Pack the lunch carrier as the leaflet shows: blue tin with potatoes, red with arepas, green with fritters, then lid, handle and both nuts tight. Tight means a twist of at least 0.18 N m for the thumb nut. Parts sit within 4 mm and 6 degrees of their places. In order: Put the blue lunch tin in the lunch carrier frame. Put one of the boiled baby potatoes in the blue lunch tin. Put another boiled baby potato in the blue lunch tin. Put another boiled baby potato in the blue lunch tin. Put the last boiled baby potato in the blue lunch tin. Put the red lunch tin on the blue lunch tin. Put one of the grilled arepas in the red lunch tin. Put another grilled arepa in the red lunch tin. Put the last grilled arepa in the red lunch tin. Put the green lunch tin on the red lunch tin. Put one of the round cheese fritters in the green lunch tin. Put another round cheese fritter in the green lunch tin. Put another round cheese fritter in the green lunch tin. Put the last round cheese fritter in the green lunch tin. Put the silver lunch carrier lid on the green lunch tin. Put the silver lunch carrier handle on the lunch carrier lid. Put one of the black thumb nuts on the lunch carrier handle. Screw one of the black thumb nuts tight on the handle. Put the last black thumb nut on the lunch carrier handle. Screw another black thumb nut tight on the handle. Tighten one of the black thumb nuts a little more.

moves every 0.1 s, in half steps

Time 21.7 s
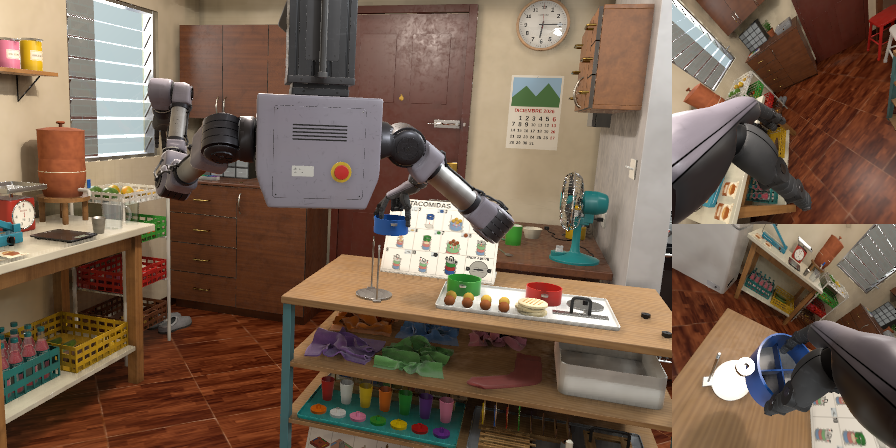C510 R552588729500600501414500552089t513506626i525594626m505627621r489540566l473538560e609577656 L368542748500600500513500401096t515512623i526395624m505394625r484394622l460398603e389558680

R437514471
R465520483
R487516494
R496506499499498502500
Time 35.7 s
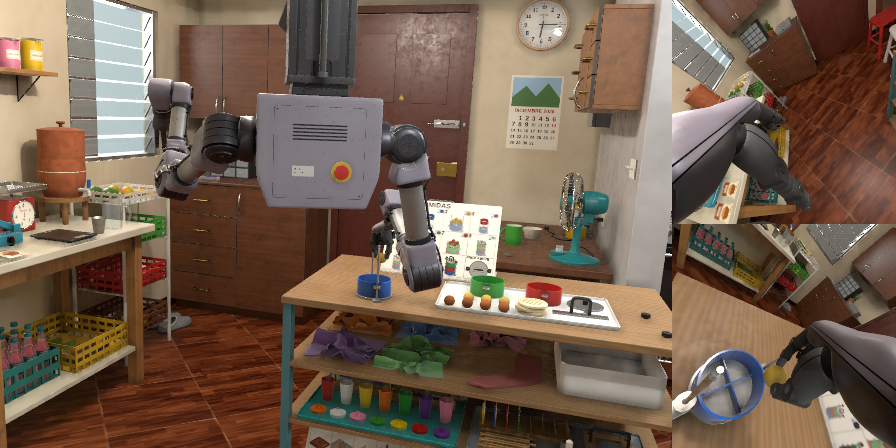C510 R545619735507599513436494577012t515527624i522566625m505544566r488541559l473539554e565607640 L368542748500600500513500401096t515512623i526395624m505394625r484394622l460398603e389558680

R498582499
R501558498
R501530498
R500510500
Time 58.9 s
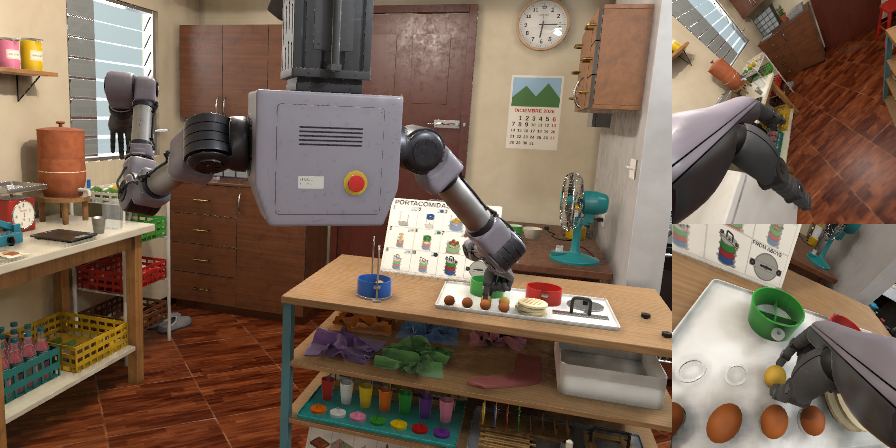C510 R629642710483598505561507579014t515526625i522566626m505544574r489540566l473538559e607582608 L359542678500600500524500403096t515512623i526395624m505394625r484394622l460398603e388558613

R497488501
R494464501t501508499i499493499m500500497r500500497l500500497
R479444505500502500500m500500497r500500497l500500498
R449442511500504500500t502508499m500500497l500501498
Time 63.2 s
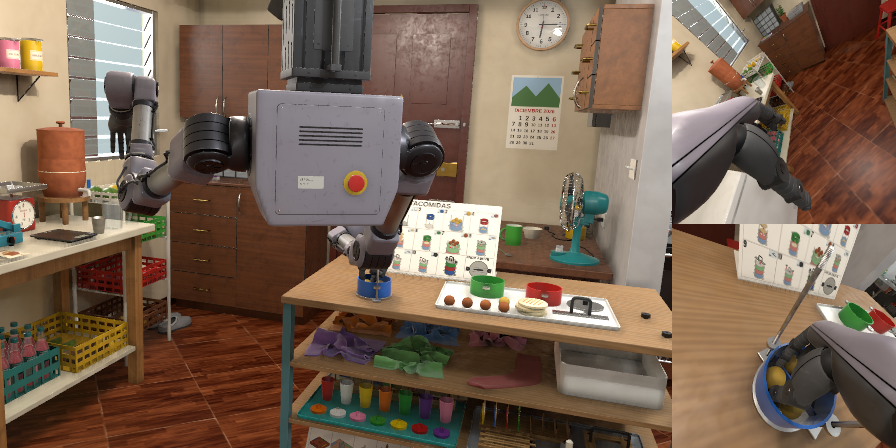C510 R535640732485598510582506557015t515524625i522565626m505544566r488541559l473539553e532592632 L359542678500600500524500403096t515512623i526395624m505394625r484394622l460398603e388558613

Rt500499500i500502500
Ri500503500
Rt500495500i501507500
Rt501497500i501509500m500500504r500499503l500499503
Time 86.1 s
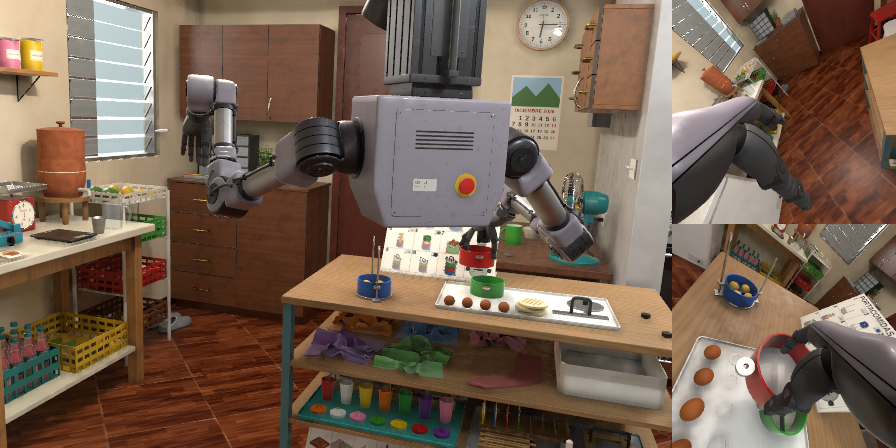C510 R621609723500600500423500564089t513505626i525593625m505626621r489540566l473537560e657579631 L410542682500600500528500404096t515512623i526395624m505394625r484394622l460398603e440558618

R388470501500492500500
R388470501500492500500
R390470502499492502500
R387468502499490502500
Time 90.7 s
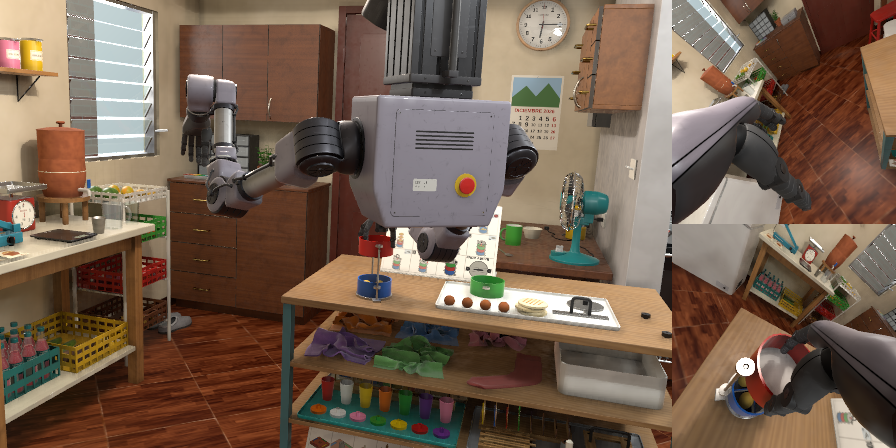C510 R543605724501600499412501548089t513505626i525593625m505626621r489540566l473537560e575588643 L410542682500600500528500404096t515512623i526395624m505394625r484394622l460398603e440558618

hold
R500518500
R500540500
R500562500
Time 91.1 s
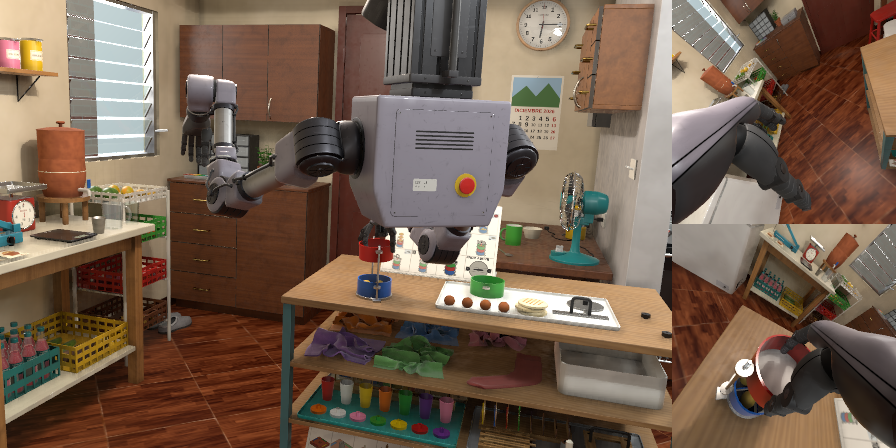C510 R543610724501600499412501548089t513505626i525593625m505626621r489540566l473537560e575589642 L410542682500600500528500404096t515512623i526395624m505394625r484394622l460398603e440558618

R500568500
R500564500
R500556500
R499542502
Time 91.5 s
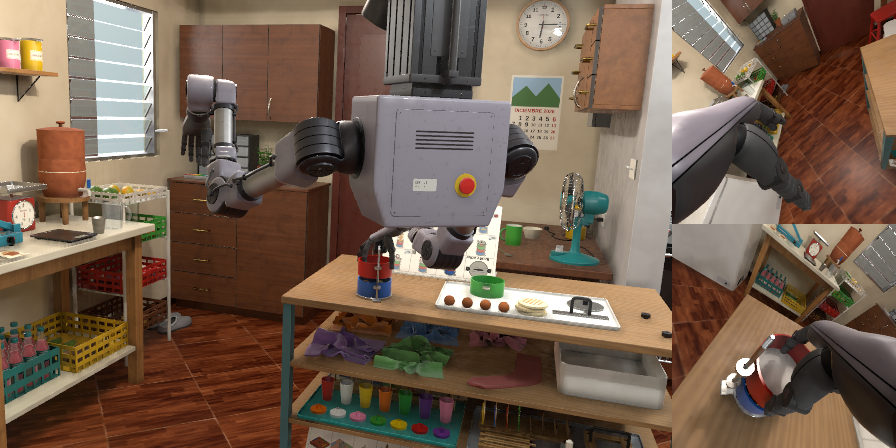C510 R543623724500600498412501548089t513505626i525593625m505626621r489540566l473537560e577592639 L410542682500600500528500404096t515512623i526395624m505394625r484394622l460398603e440558618

R499526502
R500512500
hold
hold
Rt504484497m500511494
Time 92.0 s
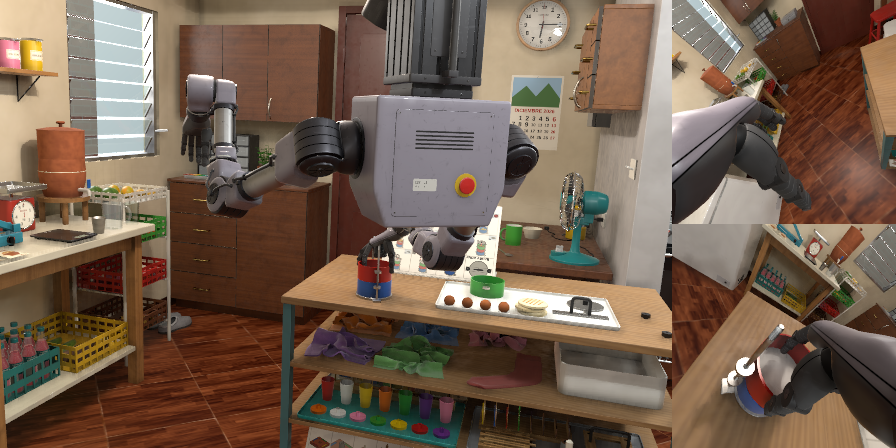C510 R543626724500600499412501548089t513505626i525593625m505626621r489540566l473537560e578592638 L410542682500600500528500404096t515512623i526395624m505394625r484394622l460398603e440558618

Rt507482496m500513492
Rt509483496m500513492
R500502500t501495499m500507496
Rt496505501m500502500
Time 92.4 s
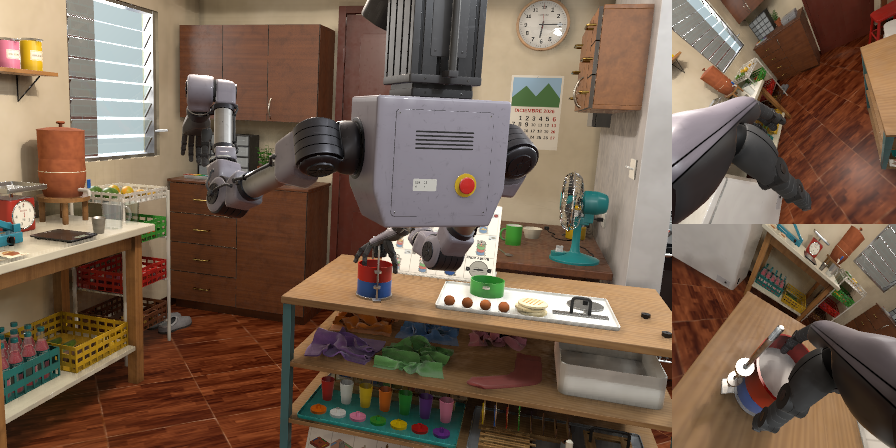C510 R543626724500600499412501548096t521488622i525593625m505639613r489540566l473537560e578592638 L410542682500600500528500404096t515512623i526395624m505394625r484394622l460398603e440558618

R500500500t495508502m500499502
Rm500498502
Rt499503501
hold
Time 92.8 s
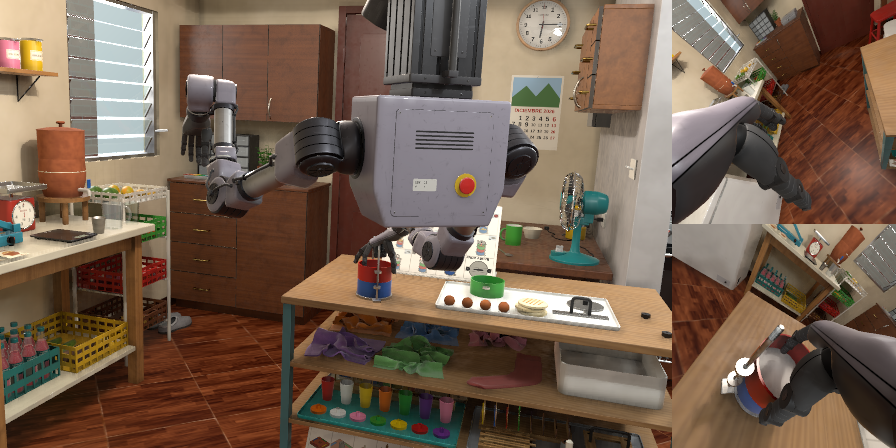C510 R543626724500600499412501548096t516496624i525593625m505639615r489540566l473537560e578592638 L410542682500600500528500404096t515512623i526395624m505394625r484394622l460398603e440558618

hold
hold
R500476500
R500450500
R499424502
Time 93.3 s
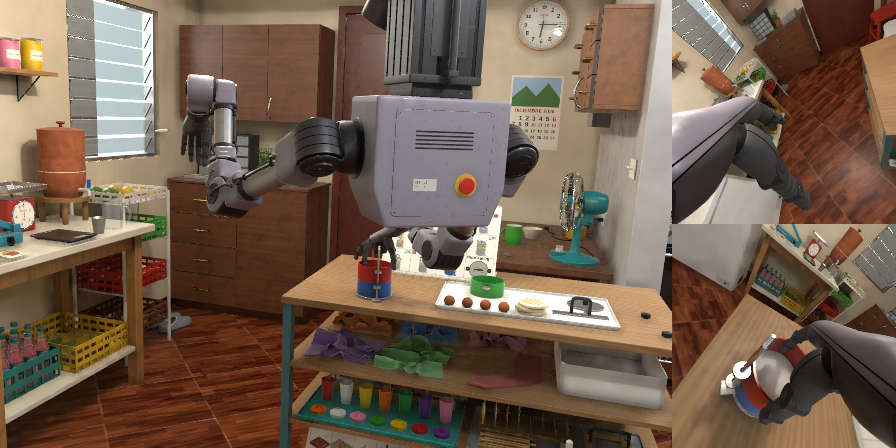C510 R543621724500600499413501548096t515496625i525593625m505638615r489540566l473537560e577591639 L410542682500600500528500404096t515512623i526395624m505394625r484394622l460398603e440558618

R499410502
R499406502
R500414500
R500432500
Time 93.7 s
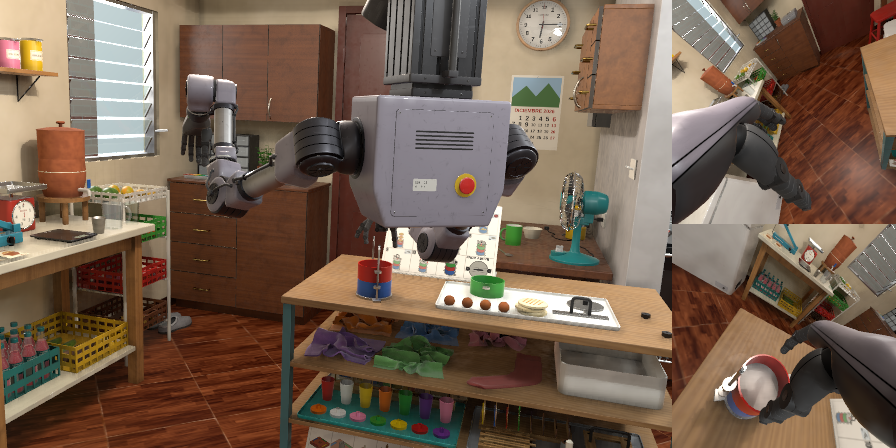C510 R543602724500600499413501548096t515496625i525593625m505638615r489540566l473537560e574587643 L410542682500600500528500404096t515512623i526395624m505394625r484394622l460398603e440558618

R500452500
R500476500
hold
hold
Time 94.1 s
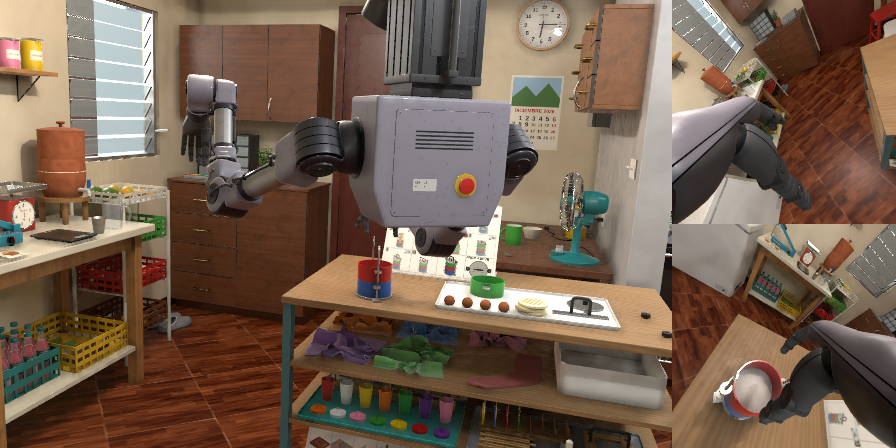C510 R543596724500600499413501548096t515496625i525593625m505638615r489540566l473537560e574585646 L410542682500600500528500404096t515512623i526395624m505394625r484394622l460398603e440558618

hold
R500500500
R512504496500498500500t500502500m500464511
R536510490499494502500t500503500m500461511
R565518484499492502500m500467506
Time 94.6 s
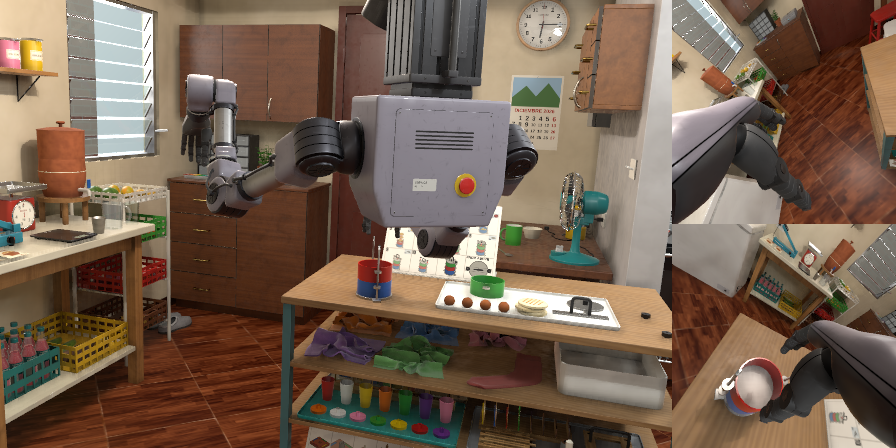C510 R546597723500600499412501547087t516498625i525593625m505609625r489540566l473537560e577586645 L410542682500600500528500404096t515512623i526395624m505394625r484394622l460398603e440558618

R587524480501490503500t499502499m500486500
R599530476501488503500t499501500i500499501m500501500
R605530475501486503500t500510501i500495501m500499500r500500498l500500498
R602528475501486503500t500501500i500500501m500496500r500501500l500500499
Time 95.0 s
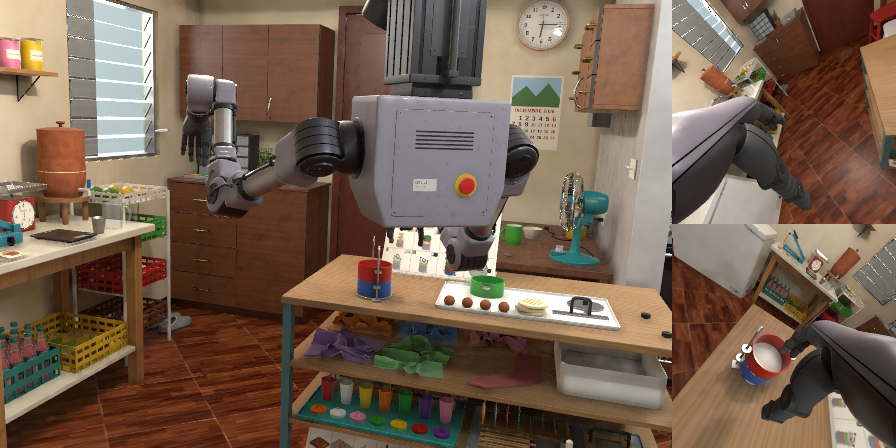C510 R565602719499600500408499539078t515502625i525592626m505599626r489540566l473537559e598594643 L410542682500600500528500404096t515512623i526395624m505394625r484394622l460398603e440558618

R602528475501486503500t500498500i500501500m500495500r500500501l500500501
R603530476501486503500r500500501l500500501
R605530475501486503500
R605530475499486502500
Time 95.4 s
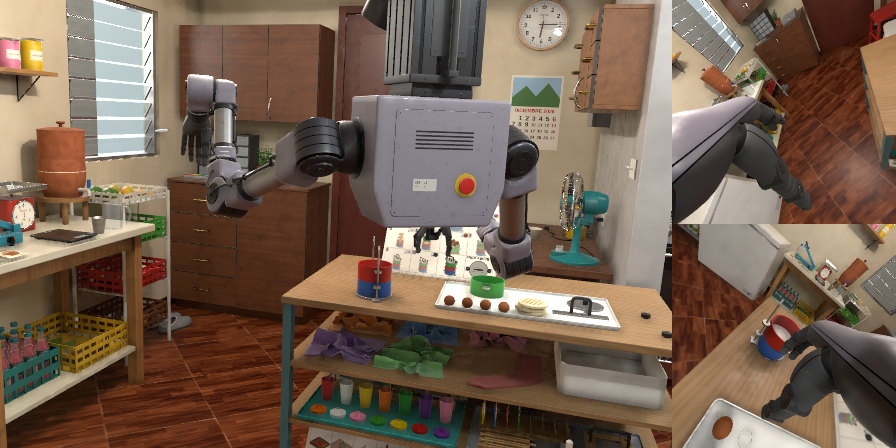C510 R586608713497600500404497529078t515500625i525593626m505594626r489540566l473537560e627594637 L410542682500600500528500404096t515512623i526395624m505394625r484394622l460398603e440558618

R605530475499486502500
R602528475501488503500
R605530475501488503500
R602530475499486504500
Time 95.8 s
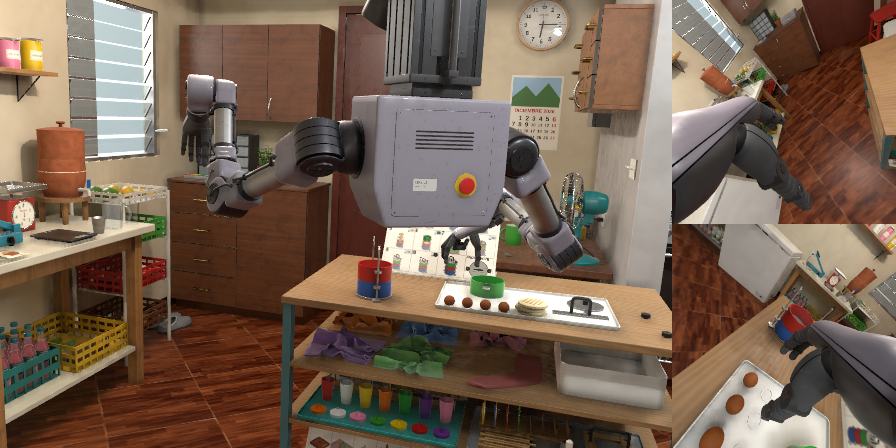C510 R608614708496600500402496520078t515500625i525593626m505594626r489540566l473537560e653584629 L410542682500600500528500404096t515512623i526395624m505394625r484394622l460398603e440558618

R603530476501486503500
R603528476501486503500
R602528475501488503500
R605530475501486503500
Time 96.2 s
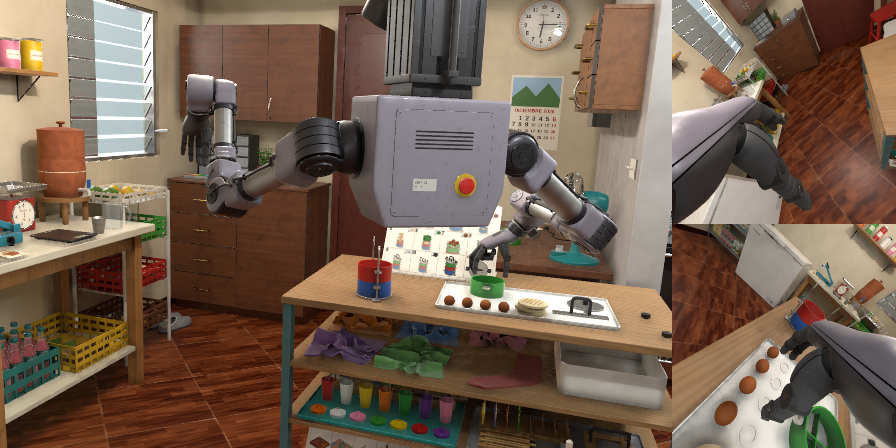C510 R629621702494600500401494510078t515500625i525593626m505594626r489540566l473537560e669570623 L410542682500600500528500404096t515512623i526395624m505394625r484394622l460398603e440558618

R602530475501486503500
R596530476501488503500
R592530478500488500500
R570534483500490500500
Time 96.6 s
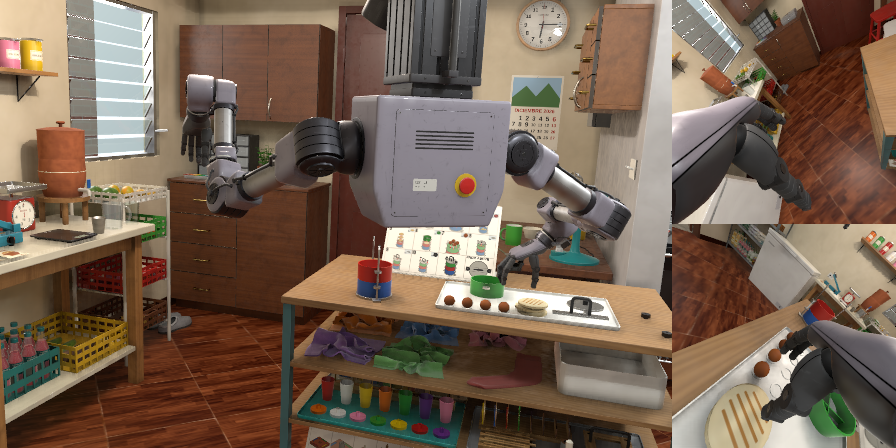C510 R650627697492600500400492501078t515500625i525593626m505594626r489540566l473537560e674563622 L410542682500600500528500404096t515512623i526395624m505394625r484394622l460398603e440558618

R538538490
R512534496
hold
hold
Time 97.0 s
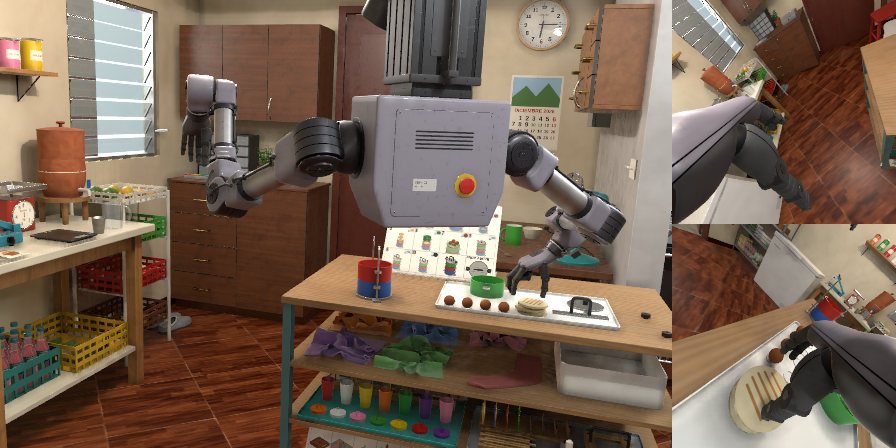C510 R655633696491600500400491499078t515500625i525593626m505594626r489540566l473537560e672566623 L410542682500600500528500404096t515512623i526395624m505394625r484394622l460398603e440558618

R500500500
hold
hold
Rt500491499i499494500m500493500
Rt501483497i499493500m500491500
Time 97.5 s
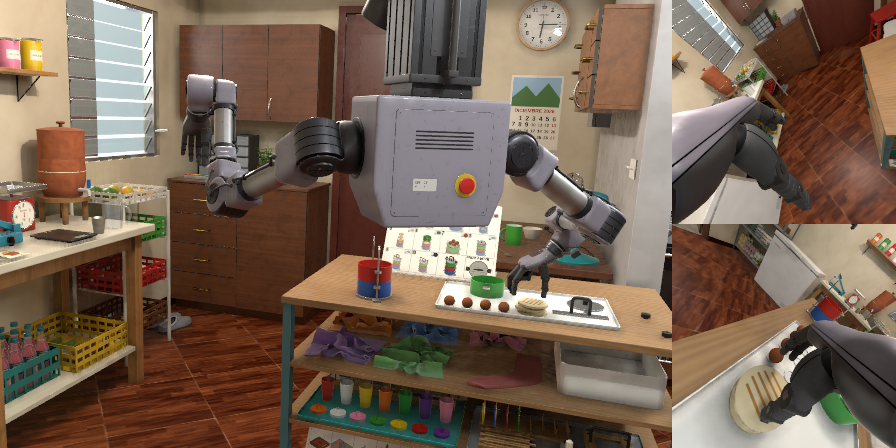C510 R655633696492600500400492499079t515495624i524589626m505590626r489540566l473537560e672566623 L410542682500600500528500404096t515512623i526395624m505394625r484394622l460398603e440558618

Rt501481495i499494500
Rt501484494i500496499
hold
Ri500499500
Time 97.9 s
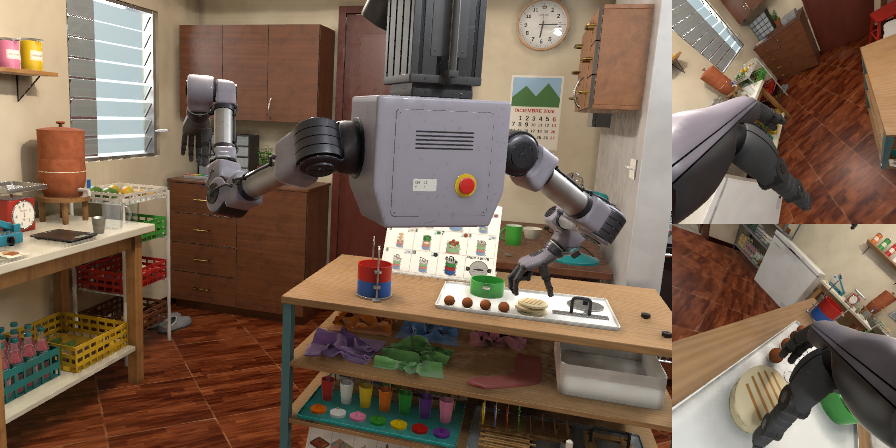C510 R655633696492600500400492499093t516476618i524584625m505585626r489540566l473537560e672566623 L410542682500600500528500404096t515512623i526395624m505394625r484394622l460398603e440558618

hold
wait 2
R502516501
R502532501
R499536502
